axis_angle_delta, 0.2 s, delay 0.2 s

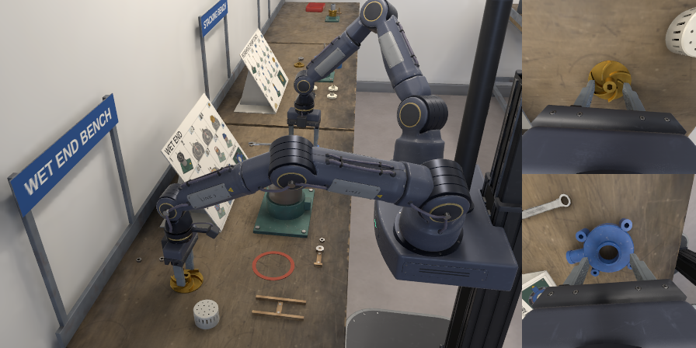R 423 -407 80, 0 0 -100, -99 10 0, 76. L 656 257 28, 0 0 -100, 6 100 0, 52. Base. Camera 269 1134 888, 17 -84 -52, -98 -18 -3

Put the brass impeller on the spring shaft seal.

right position: 0.0 0.0 0.0
left position: 0.0 0.0 -0.1; gripper: 1.7
base: 0.0 0.0 0.0
